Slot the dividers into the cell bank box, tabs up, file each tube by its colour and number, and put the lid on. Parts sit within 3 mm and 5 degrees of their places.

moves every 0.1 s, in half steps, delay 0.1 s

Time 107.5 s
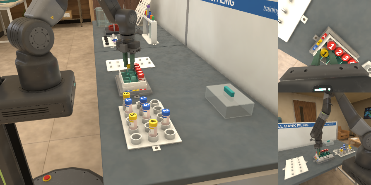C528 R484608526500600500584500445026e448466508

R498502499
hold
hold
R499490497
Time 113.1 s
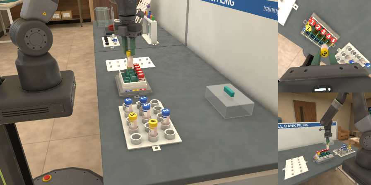C528 R487583501500600499584500445026e436449479

R502514543
R501526525
R500528509
R499522502
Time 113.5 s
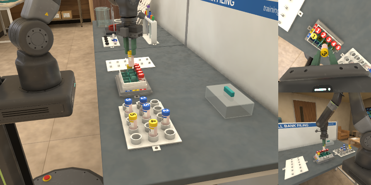C528 R487586509500600500584500445026e439452486

R498512499
hold
hold
R499498497
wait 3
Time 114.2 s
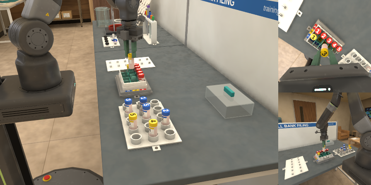C528 R487589510500600500584500445026e441453488

R499498497
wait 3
R499508497
R498518499
R498536499
R498552499
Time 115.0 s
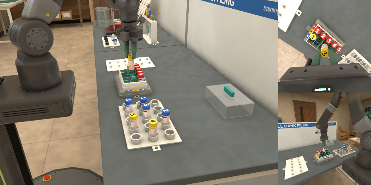C528 R487591510500600500584500445026e442454489

R499558497
R499554497
R498544499
R498532499
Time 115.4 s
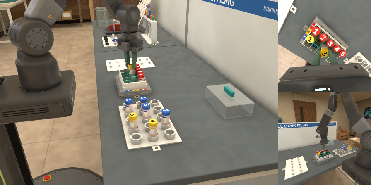C528 R487603510500600500584500445026e450461497

R498520499
R499510497
hold
hold
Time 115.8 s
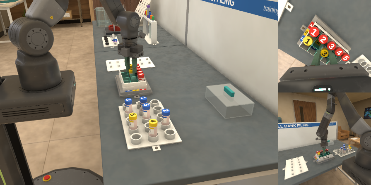C528 R487608510500600500584500445026e453464500

R499502497500500500510
R499502497500500500509
hold
hold
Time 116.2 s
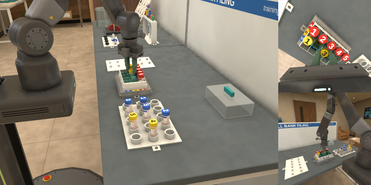C528 R487608510500600501583500445026e453464500

hold
R498500499
R498490499
R498476499
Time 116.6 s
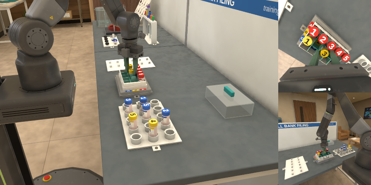C528 R487608510500600500584500445035e453464500

R499462493
R501450485
R506456463
R513476435
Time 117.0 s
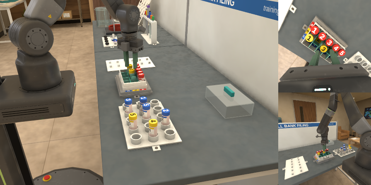C528 R487600508500600500584500445035e449459495

R518492407
R524496389
R524498379
R524500374
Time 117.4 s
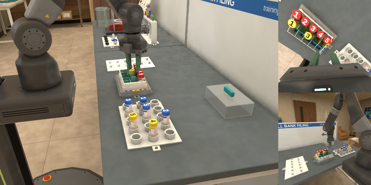C528 R492598487500600501584501445035e451456484

R524500374
R523500376
R525500377
R526500375
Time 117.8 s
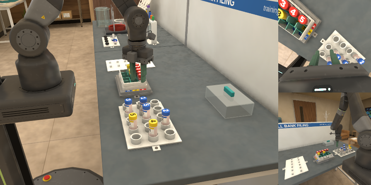C528 R497598460500600501584501445035e457456469

R526500375
R523500376
R524498379
R525498381
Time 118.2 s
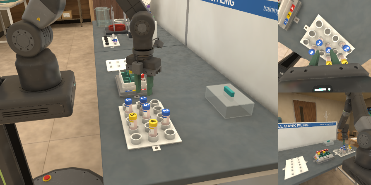C528 R503598434500600501584501445035e462458453

R523502391
R518506405
R515516427
R510530451
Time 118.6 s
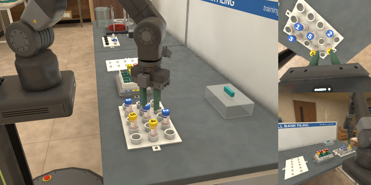C528 R508599411500600501584501445035e466462440

R504542473
R501546489
R499538497498500499500
R500524500
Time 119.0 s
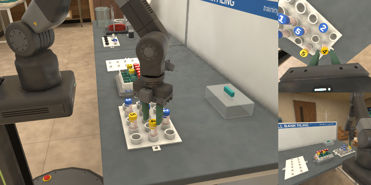C528 R509608406500600501584501445035e473468434

R499510502
R499502502
hold
hold
hold
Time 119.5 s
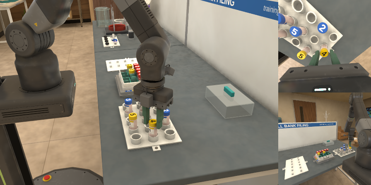C528 R509611406500600500584500445035e475470433

hold
R496498503
R496498505
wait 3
R497498501500500500486
hold
hold
R499498502
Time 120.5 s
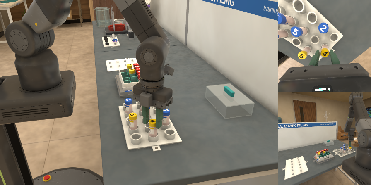C528 R509611406500600500584500445035e475470434

hold
hold
R497492501
R497478501
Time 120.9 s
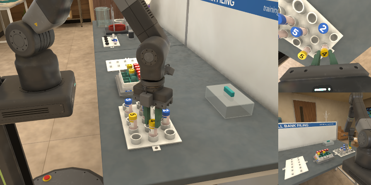C528 R509611406500600500584500445026e475470434

R497454501
R497428501
R497412507
R495408520
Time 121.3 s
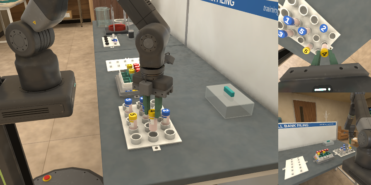C528 R509602406500600500584500445026e469464435

R490420544
R484442572
R479464596
R476484612
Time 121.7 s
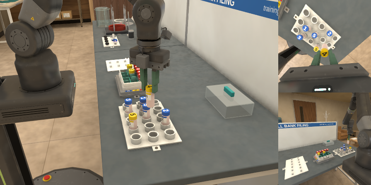C528 R506584418500600500584500445026e455455444

R474496620
R474500620
R474500620
R474500620
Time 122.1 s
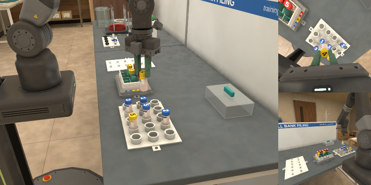C528 R501583443500600499584500445026e448451456

R474500620
R474498620
R474500620
R474500620
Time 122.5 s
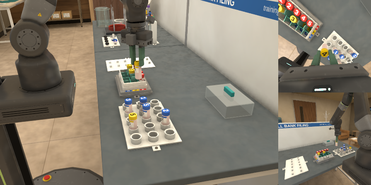C528 R496583469500600499584500445026e442449466

R477500615
R479500605
R480502588
R485506568
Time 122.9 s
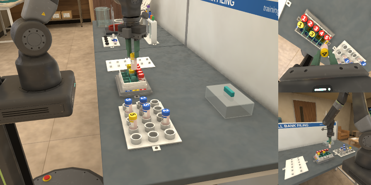C528 R490583493500600499584500445026e438449476

R491514547
R495526524
R498528510
R498520504
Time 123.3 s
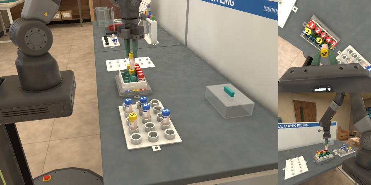C528 R489587502500600500584500445026e440451483

R498512499
hold
hold
hold
hold
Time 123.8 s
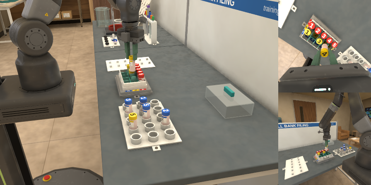C528 R489589502500600500584500445026e442453485

hold
R499498497
R500498496
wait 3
R498508499502500501500
R498520499504500502500
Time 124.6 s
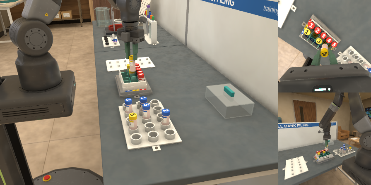C528 R489589501500600500584500445026e442453484

R501538498
R499552497
R498558499
R498554499
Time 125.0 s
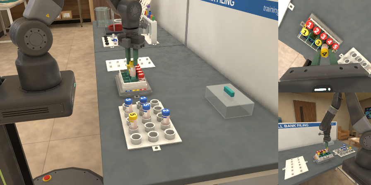C528 R489595501499600502584502445026e448456488

R500544500
R498532499
R498520499
R498510499
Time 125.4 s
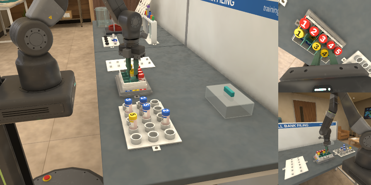C528 R489607502499600502584502445026e455463494

hold
hold
R499502497500500500510
R499502497500500500509
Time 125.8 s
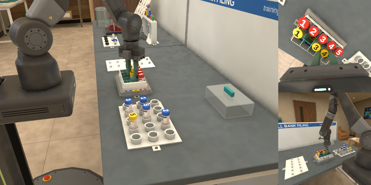C528 R489608502499600501584501445026e456463495

hold
hold
hold
R498500499
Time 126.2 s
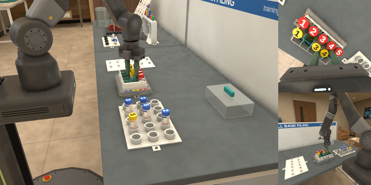C528 R489609501499600502584502445035e456464495

R498490499
R498474499
R499460493
R500450482
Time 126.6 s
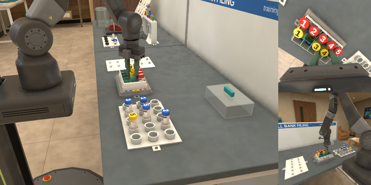C528 R489606502499600501584501445035e455462494

R501456456
R501476423
R503492395
R504498378
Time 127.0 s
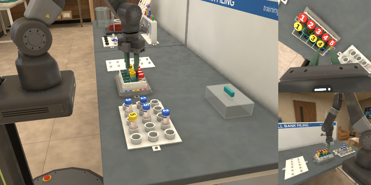C528 R489598492499600502584502445035e450456484

R504500369498500499500
R503500367
R505500367
R503500367
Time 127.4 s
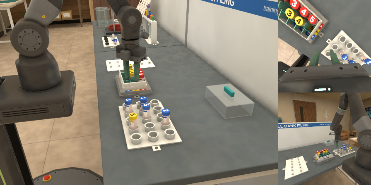C528 R490598465499600502584502445035e454455470

R503500367496500498500
R504500369
R504500380
R504502393
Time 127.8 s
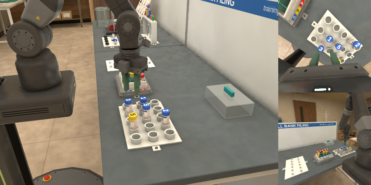C528 R492598437500600501584501445035e457455453

R503514415
R501530441
R501542465
R501548483
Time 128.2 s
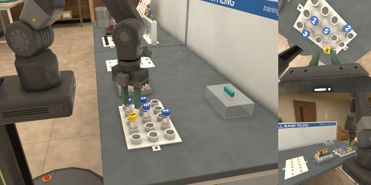C528 R492601418500600501584501445035e462459442

R500542496
R499526502
R497512501
R497504501
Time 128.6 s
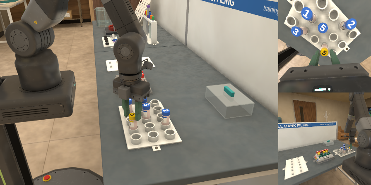C528 R493610416500600500584500445035e470465438

hold
hold
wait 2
R498498504
hold
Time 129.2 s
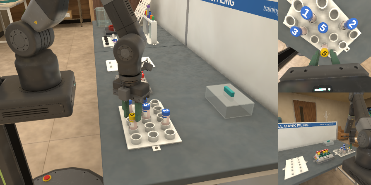C528 R493611416500600500584500445035e470465438

hold
hold
R497498501500500500486
hold
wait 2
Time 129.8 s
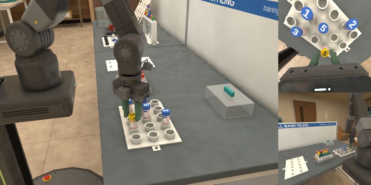C528 R492610416500600500584500445033e470465439

R499500502
hold
R499492502
R497478501
R497452501
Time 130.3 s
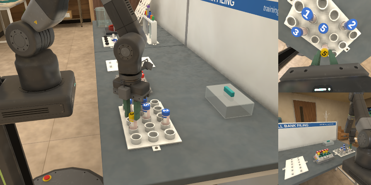C528 R493609416500600500584500445026e470464439

R497424501
R498408510
R497408525
R498422552
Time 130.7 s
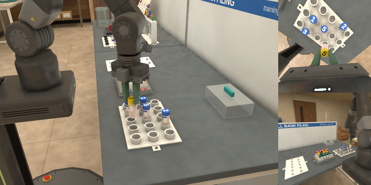C528 R492593418500600500584500445026e456455442

R498446583
R497470609
R496488622
R495498628
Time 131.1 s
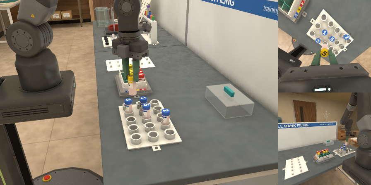C528 R492583437500600499584500445026e443449453

R496502631
R496502631
R497500629
R496500624
